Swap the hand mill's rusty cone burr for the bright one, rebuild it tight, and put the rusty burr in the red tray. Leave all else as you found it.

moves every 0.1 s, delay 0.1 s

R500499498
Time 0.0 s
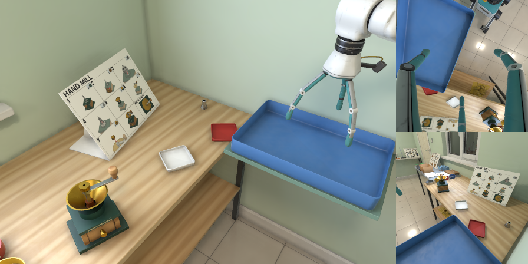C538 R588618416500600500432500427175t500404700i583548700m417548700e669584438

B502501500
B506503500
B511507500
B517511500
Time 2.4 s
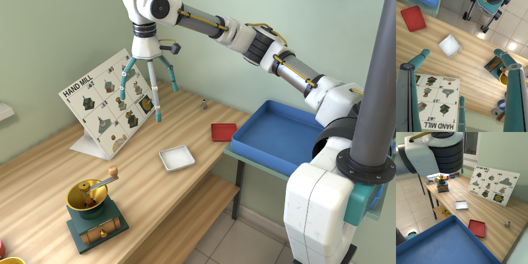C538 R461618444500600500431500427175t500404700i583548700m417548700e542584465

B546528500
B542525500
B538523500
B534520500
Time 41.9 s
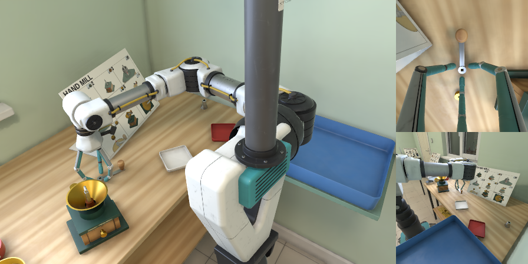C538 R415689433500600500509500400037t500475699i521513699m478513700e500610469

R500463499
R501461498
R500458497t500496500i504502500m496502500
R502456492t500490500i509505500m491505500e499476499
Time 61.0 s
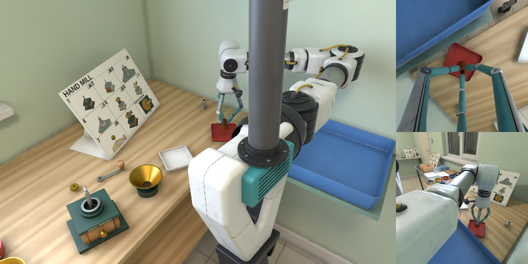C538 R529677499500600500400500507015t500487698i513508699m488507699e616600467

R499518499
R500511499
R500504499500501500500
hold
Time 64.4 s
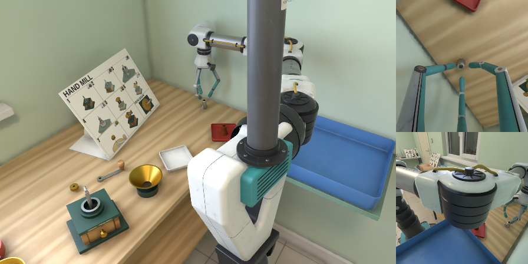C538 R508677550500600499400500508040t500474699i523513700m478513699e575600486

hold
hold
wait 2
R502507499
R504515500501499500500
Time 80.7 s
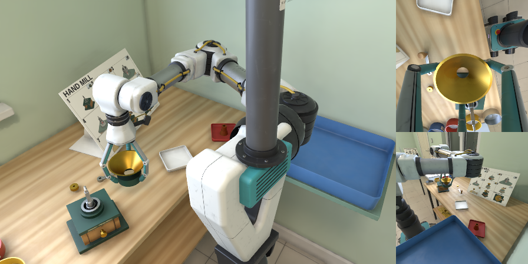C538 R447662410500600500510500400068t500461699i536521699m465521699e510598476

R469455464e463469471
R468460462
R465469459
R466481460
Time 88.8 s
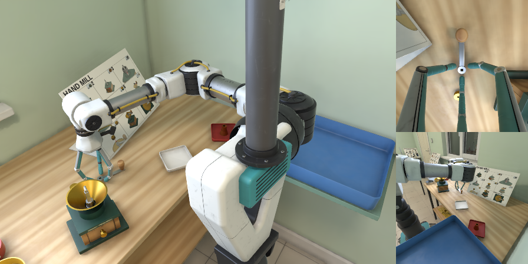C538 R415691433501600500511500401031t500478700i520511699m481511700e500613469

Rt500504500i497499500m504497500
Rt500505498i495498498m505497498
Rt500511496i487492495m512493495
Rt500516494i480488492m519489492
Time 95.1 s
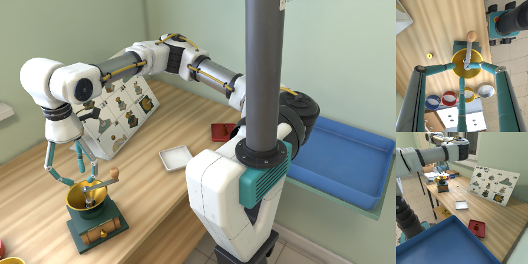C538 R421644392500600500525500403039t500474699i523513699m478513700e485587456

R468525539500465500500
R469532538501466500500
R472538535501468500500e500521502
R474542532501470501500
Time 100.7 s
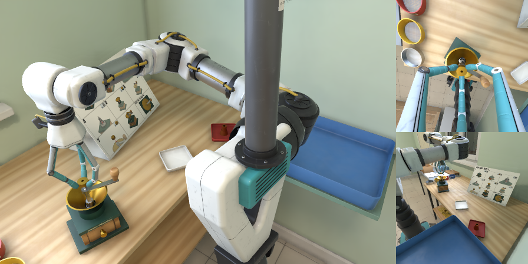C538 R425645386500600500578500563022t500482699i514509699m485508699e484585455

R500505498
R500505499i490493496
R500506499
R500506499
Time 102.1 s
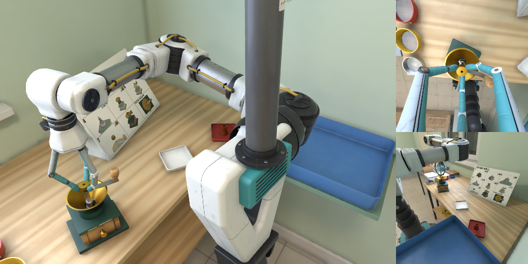C538 R426649386499600500591501542022t500483698i515508699m485509699e484587455

R499500499500562500500
R499500499500562500500m518485492e503487500
R499500499500562500500
R499500499500563500500
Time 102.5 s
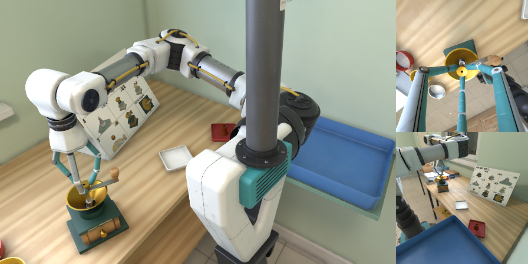C538 R426649386500600500594500467022t500483698i515508699m485509699e485583455

R499500499500563500500
R499500499500563500500e503486499
R499500499500563500500
R499500499500563500500i482490493m518484492
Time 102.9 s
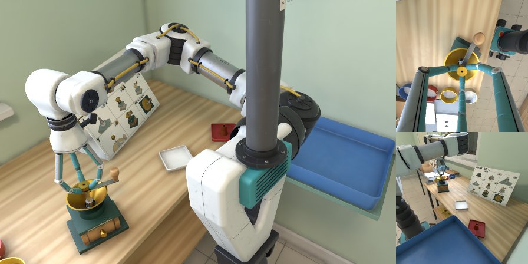C538 R426649386500600500543500410022t500483698i515508699m485509699e486579455

R499500499500563500500
R499500499500562500500e503486498
R500500499500562500500
R500500499500563500500
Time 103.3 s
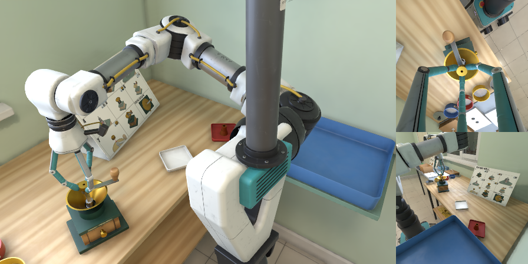C538 R425649385500600500457500410022t500482698i515508699m486509699e487572453

R500499499500563500500i482492493m517484492e503485496
R500499499500563500500
R500500499500562500500
R500500499500562500500e504483495
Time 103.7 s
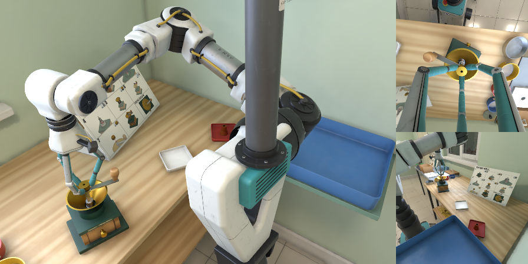C538 R425649385500600500406500467022t500482698i514508698m485508699e488567452

R500500499500563500500
R500499499500563500500e505480493
R500499499500563500500
R500499499500562500500
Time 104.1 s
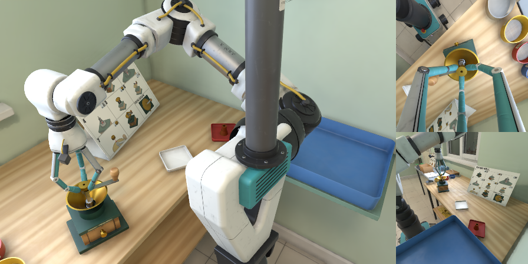C538 R425649385500600500406500534022t500482698i514508698m485508699e489561450

R500499499500562501500e505480491
R500499499500562501500
R501499499500563500500t500507498i492495497m510493496e505477487
R500500498500563500500t500501500i500500501m501500500
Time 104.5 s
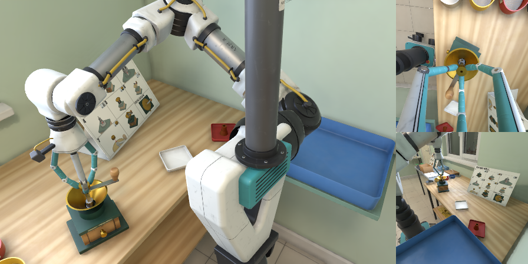C538 R425649386500600500458500591022t500482698i514508698m484508699e491554446

R500499498500539500500t500499500i501501500m499500500
R500499498500496500500t500498500i501501500m499500500
R500500499500459500500t500498500i501501500m498499500e498516512
R500500499500441500500t500498500i501501500m499500500
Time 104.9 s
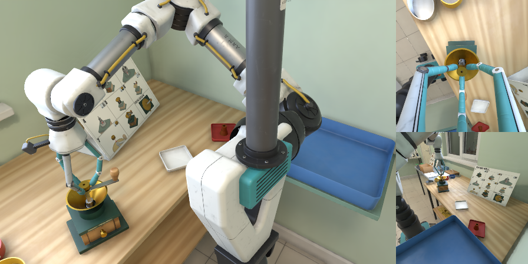C538 R425649386500600500487500599026t500480698i516510699m482509699e491549443

R500499499500436500500m499501500
R500499498500436500500e495524513
R500500499500436500500i502501500m498501500
R500500499501436500500t500499501i503501500m498502500e496520509
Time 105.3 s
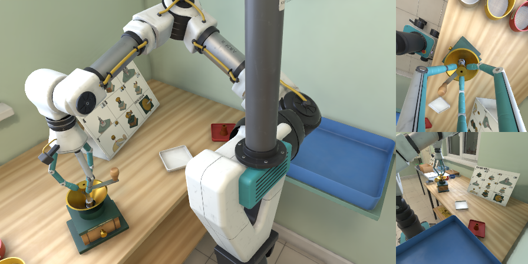C538 R425649386500600500420500560029t500478698i517510699m481510699e490557448

R500499499501435500500t500498501
R500499499500435500500
R500499498500435500500e496518507
R500500498500436500500i501501501
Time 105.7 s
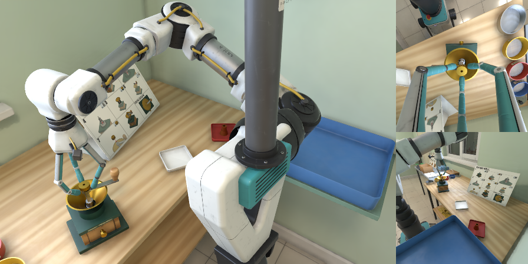C538 R425649386500600500401500483034t500477699i520511699m479512700e488565451

R500499498501436500500
R500500498501436500500
R500499499501435500500e497516504
R500499499501435500500
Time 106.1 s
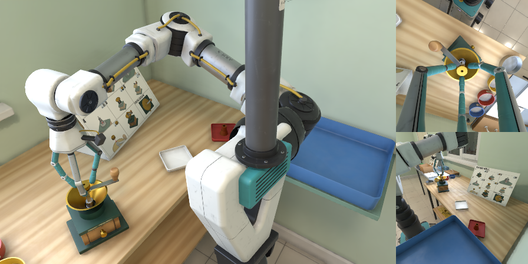C538 R425649386499600500453500412035t500477699i521512700m479512700e487573454

R500499499501435500500
R500500498500436500500e498514503
R500500498500436499500
R500499499501436500500
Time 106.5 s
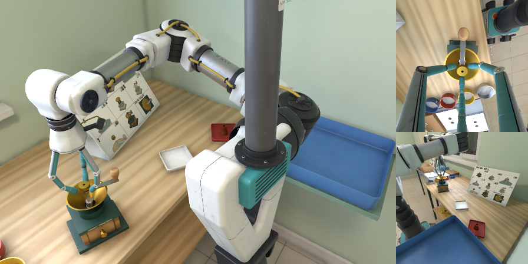C538 R425649386500600500522500402035t500477699i521512700m479512700e486577455

R501499498501435500500
R500499498501435500500e498514502
R500500498500435500500
R500499499500436500500
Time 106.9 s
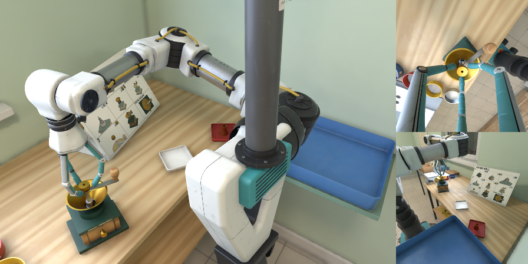C538 R425649386500600500586500449035t500477699i521512700m479512700e485582455

R501500499500436500500e499510501
R500499499501436500500
R500499498501435500500t500505500i495497500m505498500
R500499498500435500500
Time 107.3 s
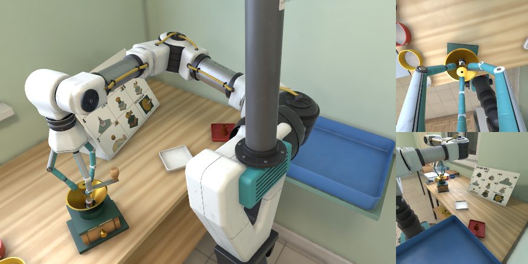C538 R425649386500600500596500527034t500477699i521512700m479512700e485585455

R500500499500448500500t500505500i495497500m504497500
R500499499500469500500t500503500i496497499m503498499
Rt500508497i489493496m511494496
R500499499t500513495i483490493m518491493
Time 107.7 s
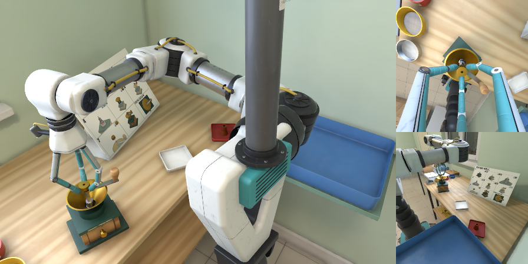C538 R425649385500600500566500575024t500482700i516509700m483509700e484589455

Rt500511496i484491494m517492494
Rt500511496i484490493m518492493
Rt500512496i483490493m519492493
Ri482490493m520491493
Rt500513496
R501498500i481490492m521491492
Ri481489492
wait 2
R500498499500523500500e501492500
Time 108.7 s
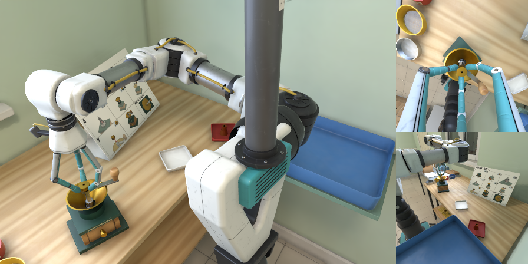C538 R425649386500600500566500575021t500483699i515508699m484508699e484589455

R500498499500545500500
R500498500500560500500
R501498500500564500500t500514495i480491492m521491492
R501498500501565500500
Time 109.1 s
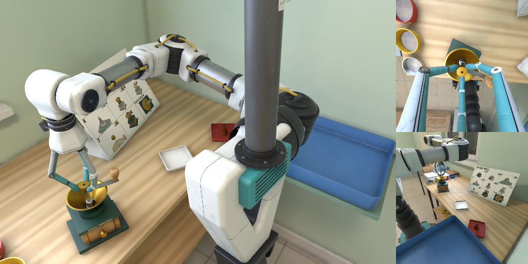C538 R425649386500600500591500541021t500484698i515507699m484509699e484587455

R500498499501565500500e502487499
R500498499500565500500
R501498499500565500500
R501498499500565500500t500513496i478491492m521489492e503487500
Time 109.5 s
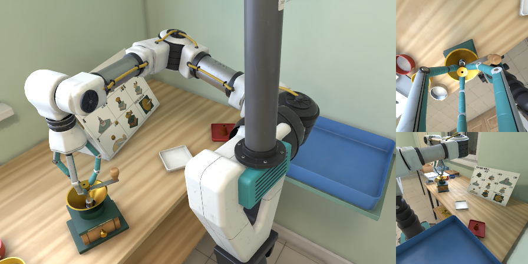C538 R425649386500600500588500452021t500484698i516508699m485510699e485582455

R501498499500564500500
R501498499500564500500
R500498499500565500500e503485498
R500498498500565500500
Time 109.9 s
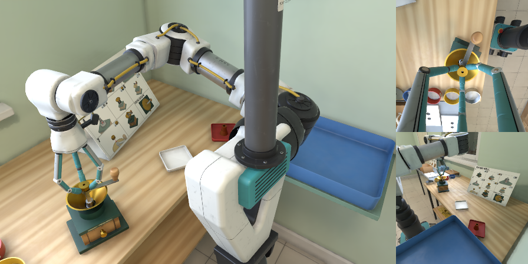C538 R425649386500600500535500407021t500484698i515508699m485510699e486578455

R500498498500565500500
R500498498500565500500t500507498i484496495m514492495
R500499499500565500500i483496494e502484495
R499499499501564500500
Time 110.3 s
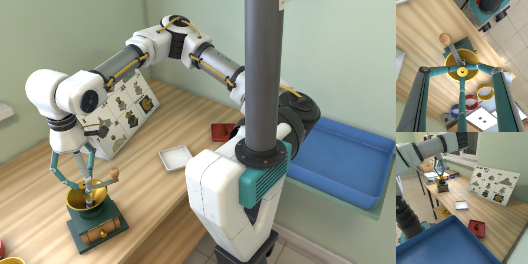C538 R426649386500600500456500410022t500484698i516509699m485510699e487573454

R499498499500564501500t500508498i481495494
R499498499500565501500t500510497i479494493m517491494
R499498499500565501500t500512496i477493492m518490493e505481495
R499499499500565500500t500513495i476492491m519490492
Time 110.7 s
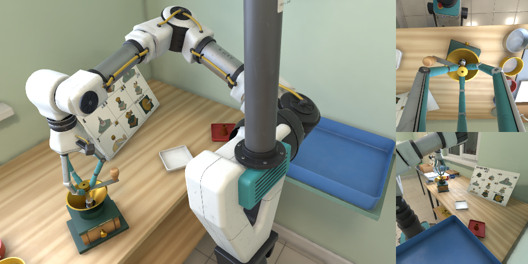C538 R426649386500600500405500470022t500484699i516509699m485509699e488567452

R499499499500565500500
R499499500500565500500i477493491e504481492
R499498500500564500500
R499498500500564500500
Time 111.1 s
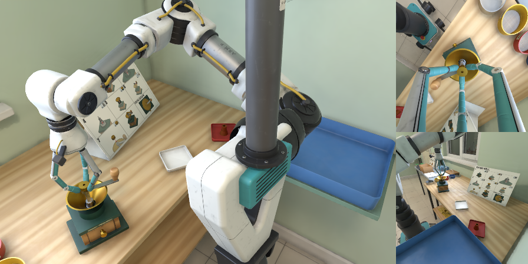C538 R426649385500600500413500549021t500484698i515509699m485508699e489560449

R499499500500565501500t500510497i483495494m515493495e505479489
R500498501500565501500t500503499i494498498m506498498
R500498500501557500500t500499500i501500500m500501500e505478486
R500499500500520500500t500499500i501501500m499501500
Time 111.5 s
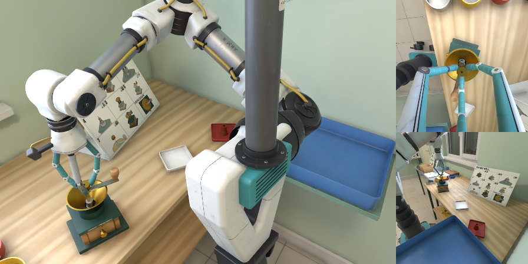C538 R425649385500600500475500597022t500483698i515508699m484508699e491552445

R500499500500477500500t500499500i501502500m498501500
R500499500500448500500t500499500i502502500m498501500e496520513
R500499499501438500500t500498500
R500499498501436500500
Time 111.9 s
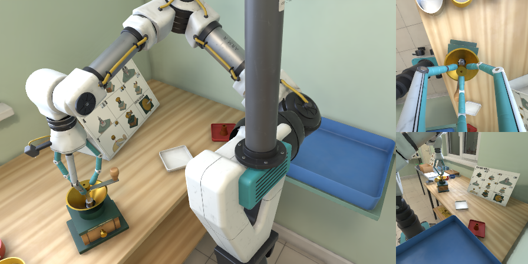C538 R425649386500600500469500595028t500480699i517510699m482510699e491553446

R501500499501435500500t500500499e494524511
R501500499500435499500i501501500m499501500
R500499499500436499500t500499500e496521509
R500499498500436500500t500499501i501501500m499501500
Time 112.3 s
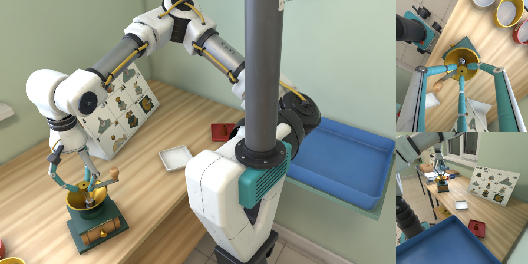C538 R425649386500600500409499543030t500479698i519511699m481510699e489561450

R500499498500436500500t500498501i501501500e496517506
R501500498501435500500
R500499498501435500500
R500500499501435500500
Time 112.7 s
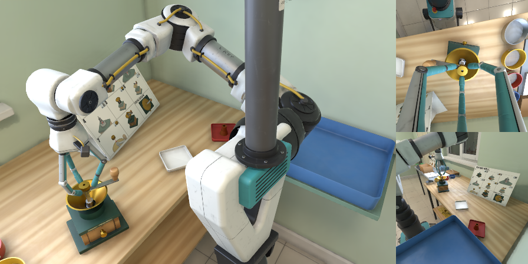C538 R425649386499600500407500464034t500477699i520512699m480511699e488567452

R500500499500436500500e496517503
R500500499500436499500
R500499498501436500500
R500499498501435500500e497514502
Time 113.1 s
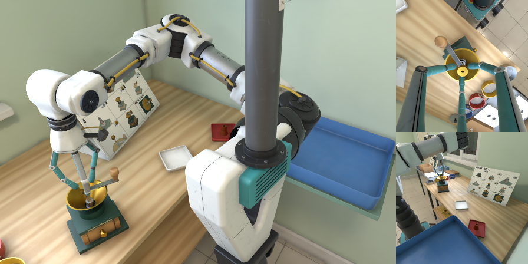C538 R426649386500600500462500407034t500477699i520512699m480511699e487574454

R500499498501435500500
R500499499500435500500
R500500499500436500500e498514502
R500499499500436500500
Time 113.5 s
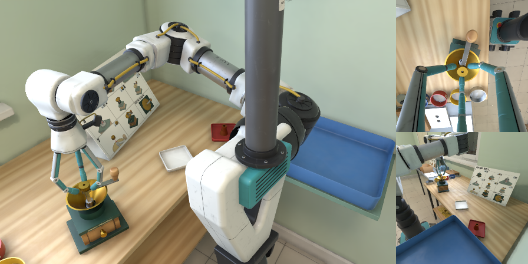C538 R425649386500600500541500409034t500477699i520512699m480511699e486579455

R500499498501436500500
R500499498501435500500
R500500499501435500500e498512501
R500500499500435500500
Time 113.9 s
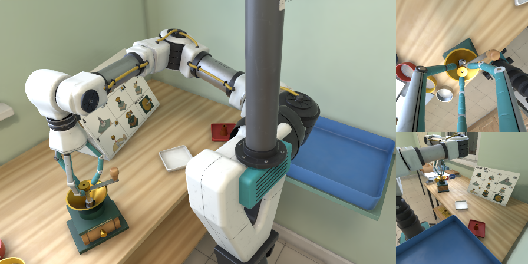C538 R425649386500600500594500467034t500477699i520512699m480511699e485584455

R500499498500436500500t500501500i498499500m502499500
R500499498500436500500t500504500i496498500m504498500e499508500
R501499498501439500500
R501499499501458500500t500503500i496498500m504498500
